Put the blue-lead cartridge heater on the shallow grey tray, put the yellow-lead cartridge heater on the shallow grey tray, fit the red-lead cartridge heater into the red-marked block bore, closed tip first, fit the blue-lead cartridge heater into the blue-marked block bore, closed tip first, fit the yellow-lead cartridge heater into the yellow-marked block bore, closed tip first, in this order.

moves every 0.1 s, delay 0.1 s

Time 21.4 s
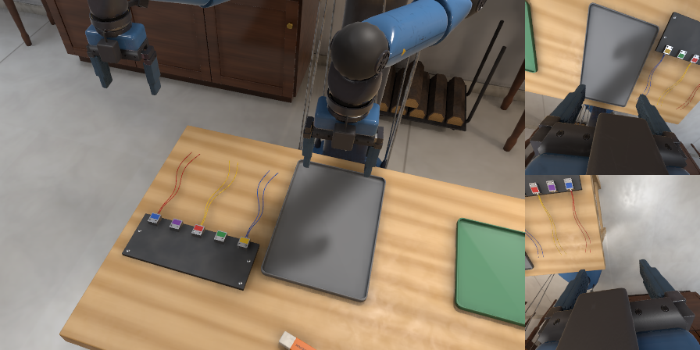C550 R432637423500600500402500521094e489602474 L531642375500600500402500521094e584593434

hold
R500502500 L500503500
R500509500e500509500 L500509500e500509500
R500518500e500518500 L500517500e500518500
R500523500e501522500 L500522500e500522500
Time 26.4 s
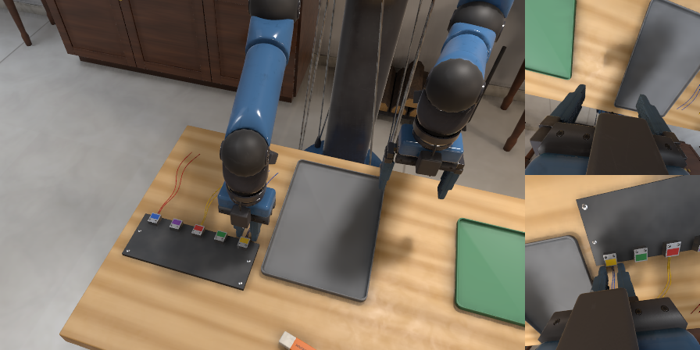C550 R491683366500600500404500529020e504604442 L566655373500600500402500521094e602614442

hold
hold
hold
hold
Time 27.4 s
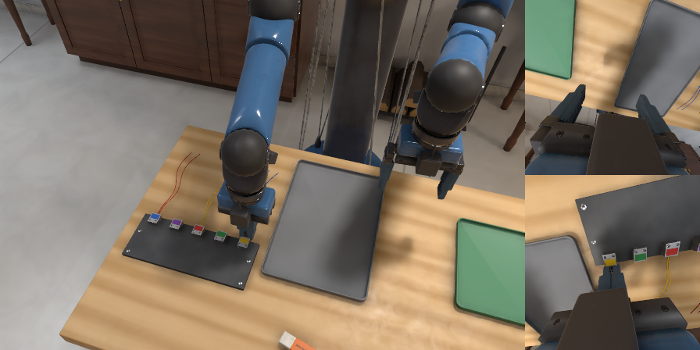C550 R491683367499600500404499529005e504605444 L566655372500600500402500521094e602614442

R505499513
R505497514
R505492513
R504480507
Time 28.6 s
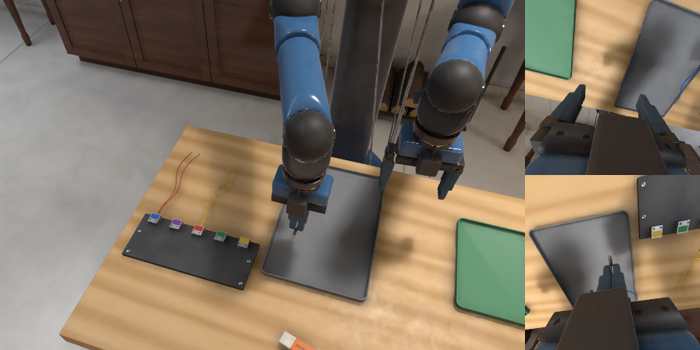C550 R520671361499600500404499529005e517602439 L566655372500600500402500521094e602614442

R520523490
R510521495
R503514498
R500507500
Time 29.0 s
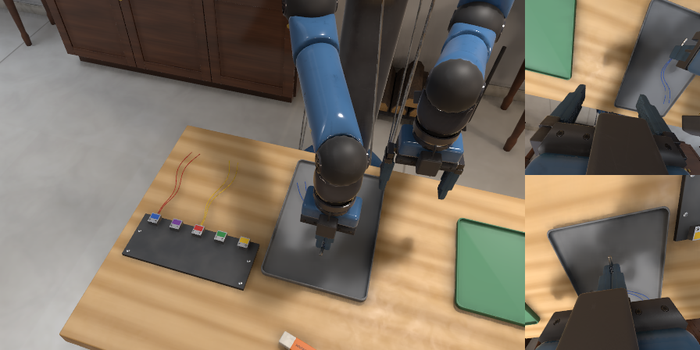C550 R528680358499600500404499529005e520597433 L566655373500600500402500521094e602614442

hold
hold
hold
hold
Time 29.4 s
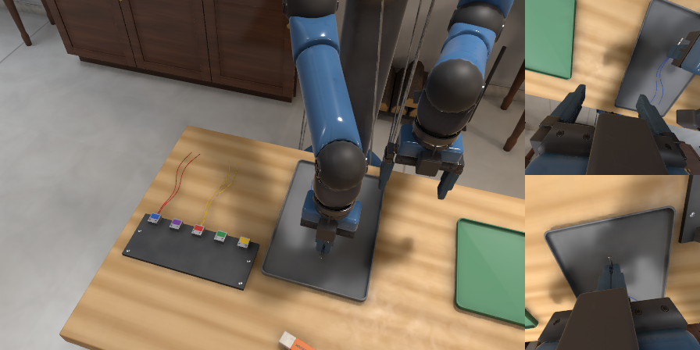C550 R528681358500600500404500529005e520597433 L566655373500600500402500521094e602614442

R500505500
R500510500
R500509500
R500505500
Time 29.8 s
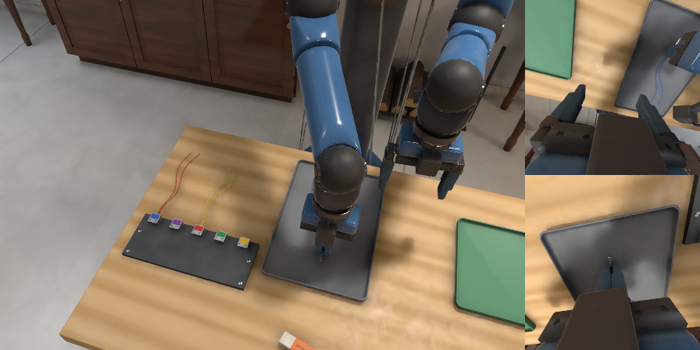C550 R528684358500600500404500529005e520595431 L566655373500600500402500521094e602614442

R500502501
hold
hold
hold
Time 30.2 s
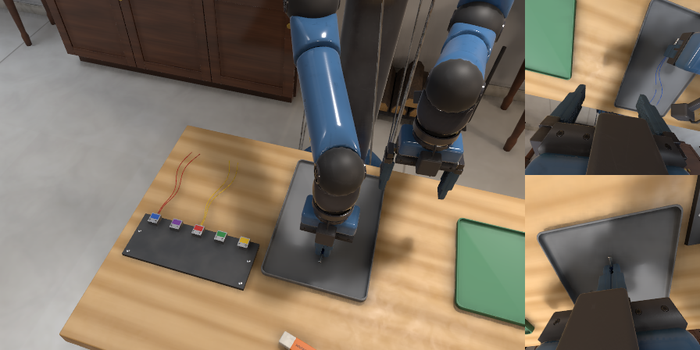C550 R528684358500600500404500529005e520595431 L566655373500600500402500521094e602614442

R500501500500500500515
hold
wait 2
R500500500
hold
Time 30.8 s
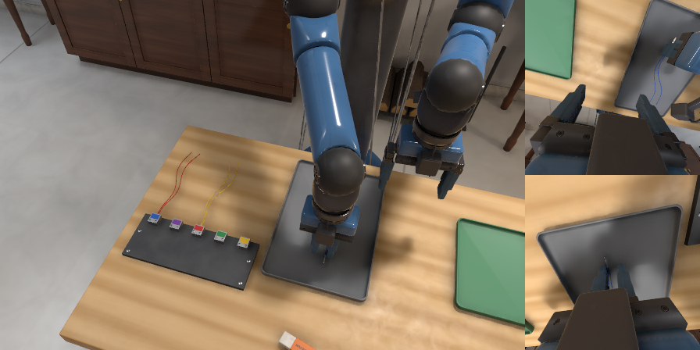C550 R528684358500600500404500529020e520595431 L566655373500600500402500521094e602614442

hold
hold
hold
hold
R500492500
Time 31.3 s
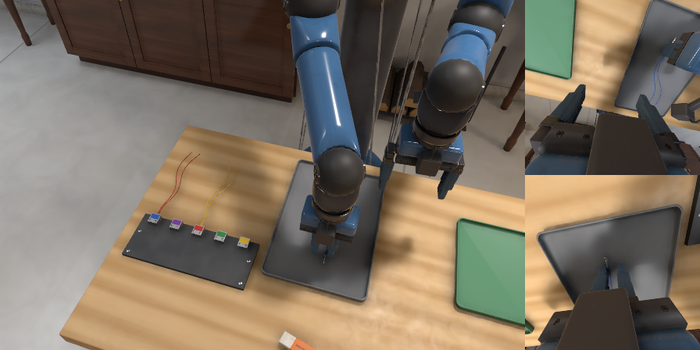C550 R528684358500600500404500529020e520595431 L566655373500600500402500521094e602614442

R499483500
R492475503
R483472505
R468482510
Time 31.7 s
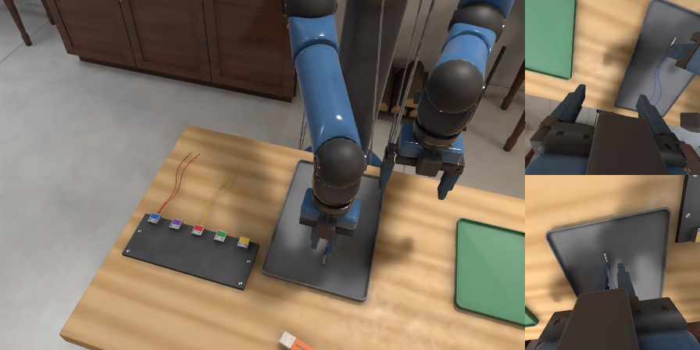C550 R527678358500600500404500529020e519599435 L566655372500600500402500521094e602614442

R454494514
R448500515
R447501515
R448501515
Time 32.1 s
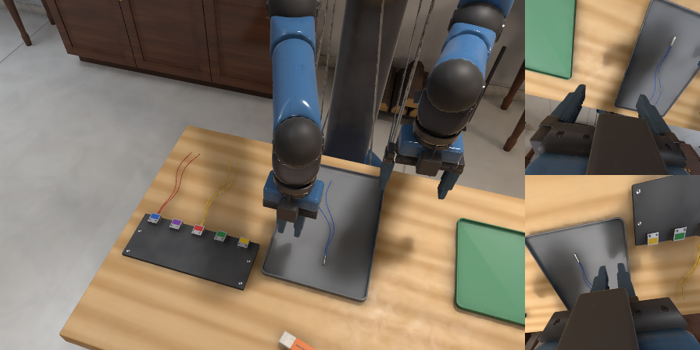C550 R509673363500600499404500529020e511604443 L566655373500600500402500521094e602614442

R449500515
R448500515
R449500515
R453503513
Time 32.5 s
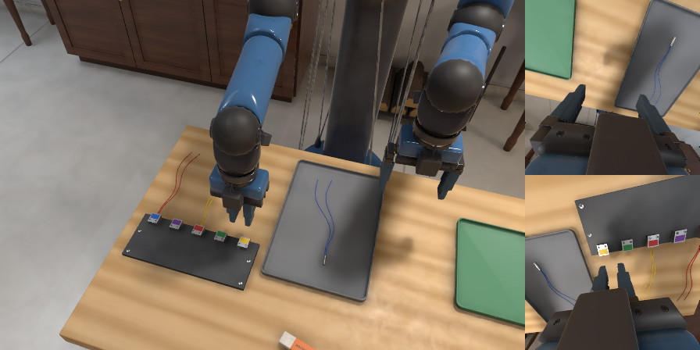C550 R483673370500600500404500529020e500607448 L566655373500600500402500521094e602614442

R460508511
R476513506
R492517502
R500515500
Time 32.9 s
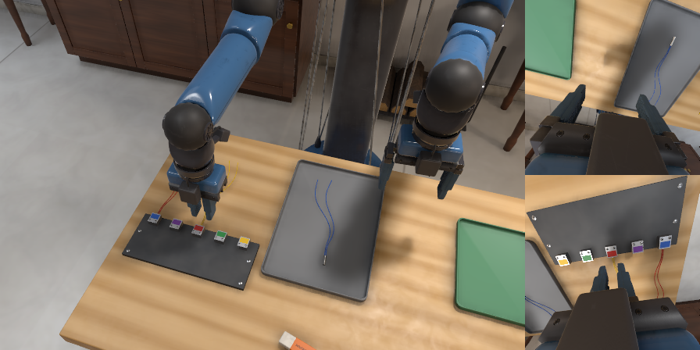C550 R469678374500600500404500529020e495606448 L566655373500600500402500521094e602614442

R501511499
R500507498
R499504497
hold
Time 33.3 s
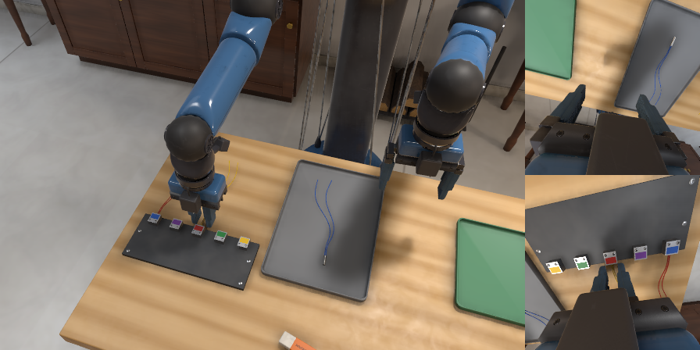C550 R469682373500600500404500529020e495605447 L566655373500600500402500521094e602614442

hold
R500500499500500500480
hold
hold
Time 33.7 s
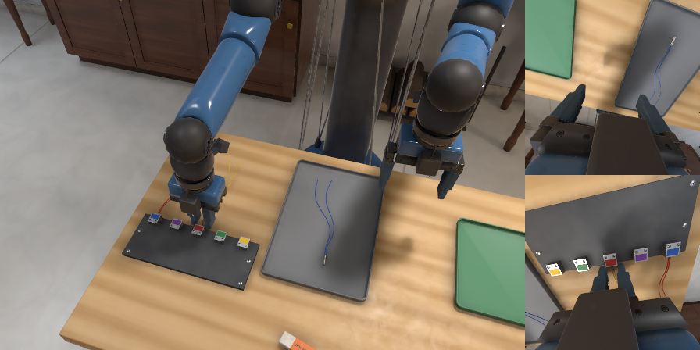C550 R468683373500600500404500529019e495604446 L566655373500600500402500521094e602614442

hold
hold
hold
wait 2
R502500503
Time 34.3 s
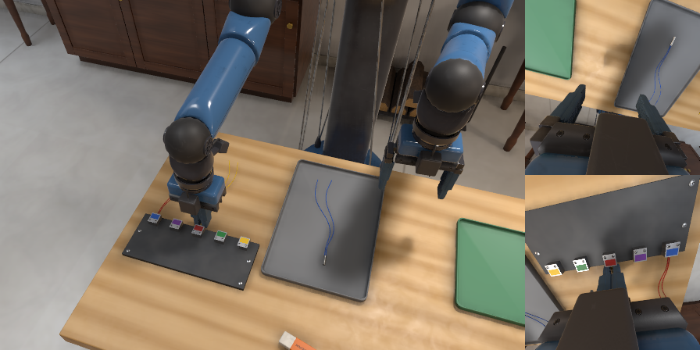C550 R468683373500600500404500529005e495604446 L566655373500600500402500521094e602614442

R504500508
R505500511
R505500512
R506498515
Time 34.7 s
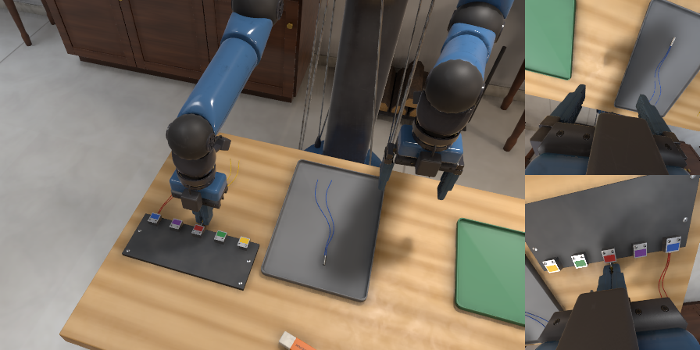C550 R469683376499600500404499529005e497608450 L566655372500600500402500521094e602614442

R505493515
R503482509
R504472501
R517474492500499500500
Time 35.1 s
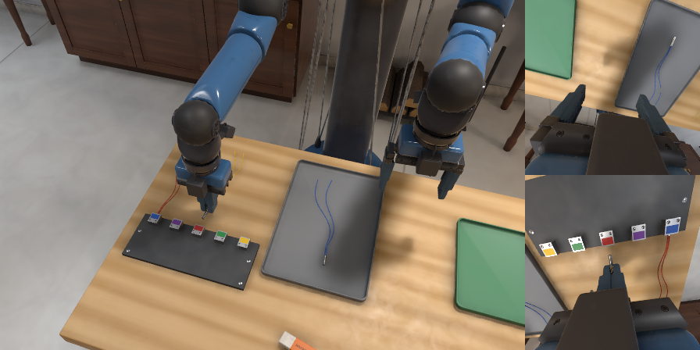C550 R471677381500600500404500529005e499611456 L566655373500600500402500521094e602614442

R532482484500497500500
R541490479501496500500
R545496478500497500500
R546500478500497499500
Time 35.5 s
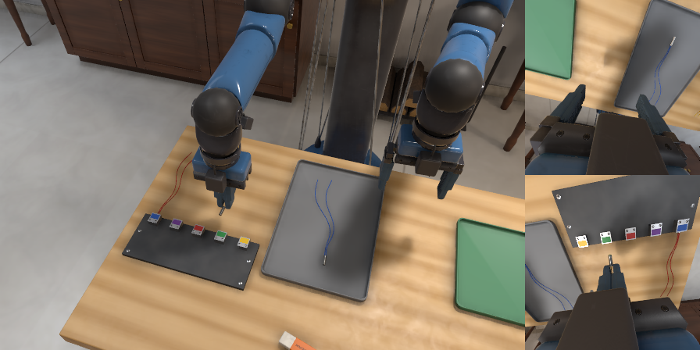C550 R486670374499600500403499525005e504609451 L566655373500600500402500521094e602614442

R545500478500496499500
R543502479500495500500
R541507480499495500500
R531515485
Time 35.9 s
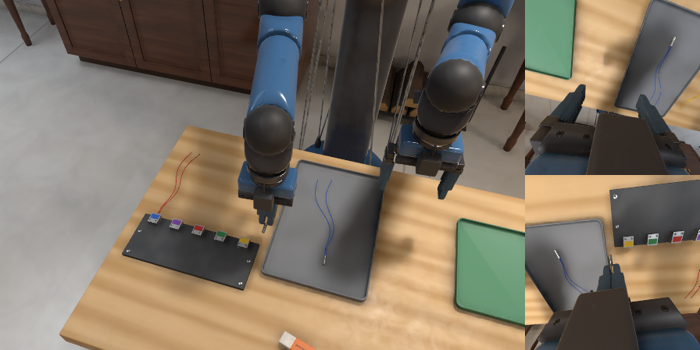C550 R505671364499600500402499519005e511604443 L566655373500600500402500521094e602614442

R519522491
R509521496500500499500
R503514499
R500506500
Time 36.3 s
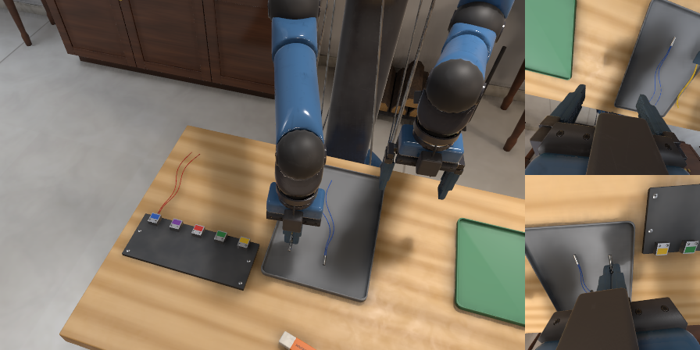C550 R513679361500600500401500517005e513601439 L567655373500600500402500521094e602614442

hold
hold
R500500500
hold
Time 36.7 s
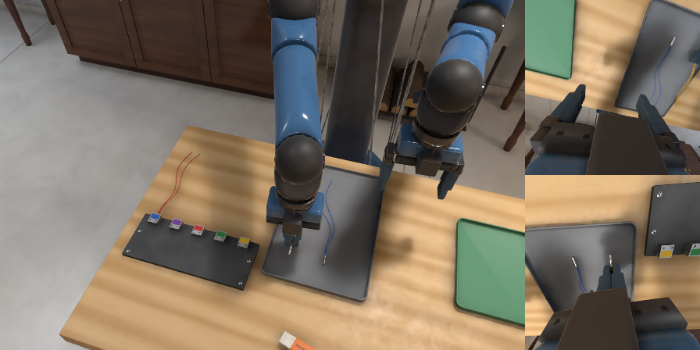C550 R513681361500600500401500517005e513601438 L566655373500600500402500521094e602614442

hold
R500505500
R500509500
R500508500
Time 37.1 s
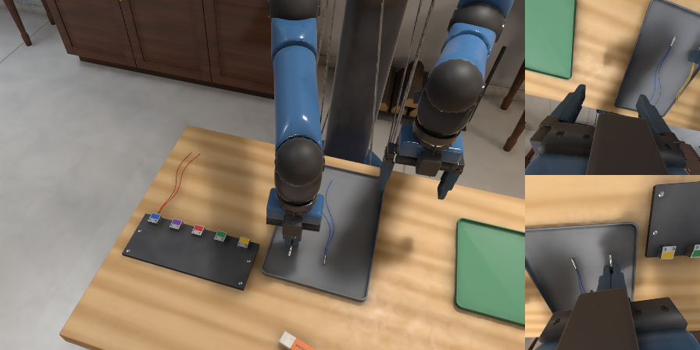C550 R513683361500600500401500517005e513600437 L566655373500600500402500521094e602614442

R500505500
R500503500
hold
hold
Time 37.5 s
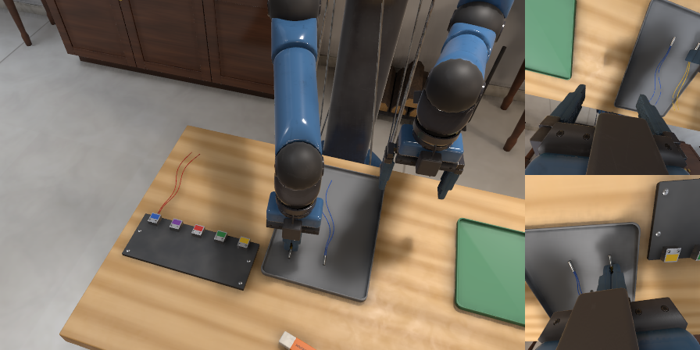C550 R513685361500600500401500517005e513600436 L566655373500600500402500521094e602614442

hold
hold
R500500500500500500515
hold
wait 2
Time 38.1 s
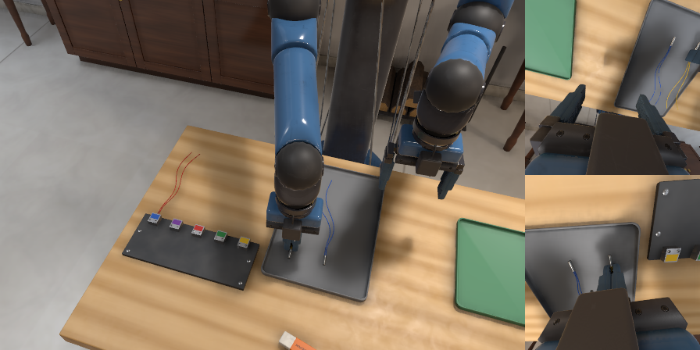C550 R513685361500600500401500517007e513600436 L566655373500600500402500521094e602614442

hold
hold
hold
hold
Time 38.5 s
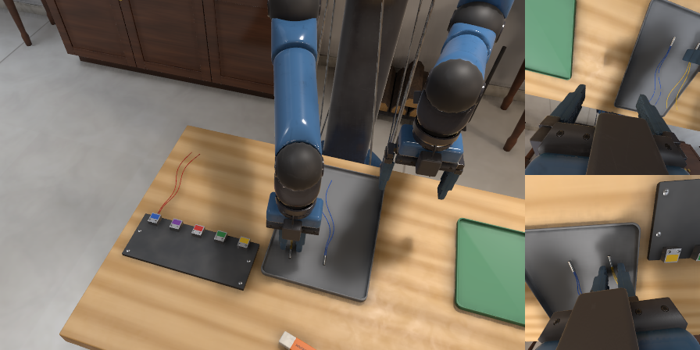C550 R513685361500600500401500517020e513600436 L566655373500600500402500521094e602614442

hold
hold
R500492500
R499484501
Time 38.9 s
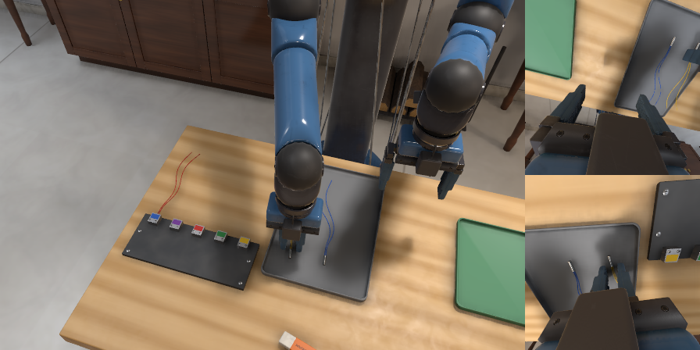C550 R513685361500600500401500517020e513600436 L566655373500600500402500521094e602614442

R495475503
R487472505
R471481509500502500500
R457494514500503500500
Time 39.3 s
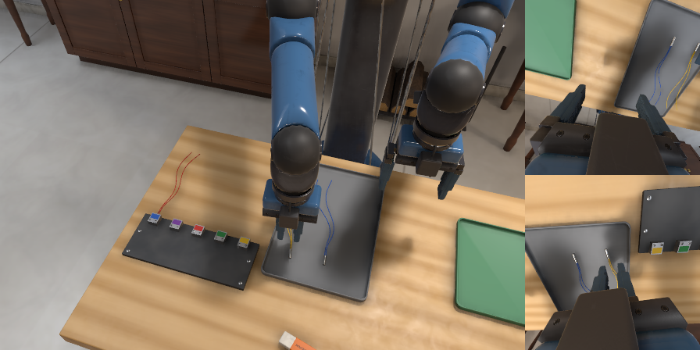C550 R509674362500600499402500518020e510604442 L566655373500600500402500521094e602614442

R450500516500503500500
R450501516
R451500515501502500500
R451500515501503501500
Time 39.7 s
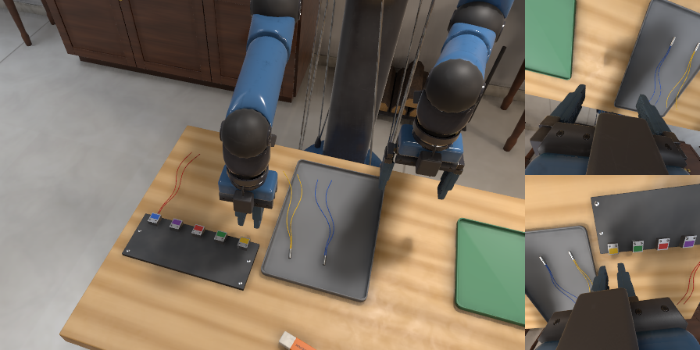C550 R487673369501600500402501521020e502606447 L566655373500600500402500521094e602614442

R451500515500503501500
R451500516500503500500
R451499516500503500500
R451500515500502501500
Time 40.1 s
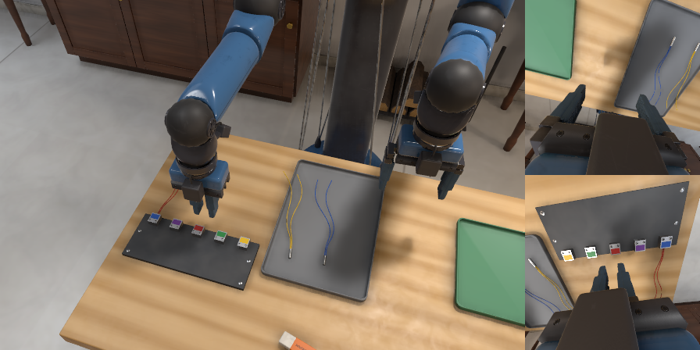C550 R465673375501600500403501526020e493606449 L566655373500600500402500521094e602614442

R454503514500502501500
R461506512500502500500
R477513507
R492518502500501501500
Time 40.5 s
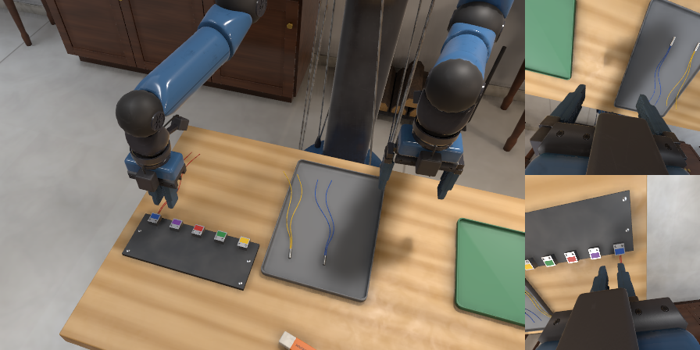C550 R448675380501600500404501528020e487604449 L566655373500600500402500521094e602614442

R499515500
R500510499
R500507499
R500505499
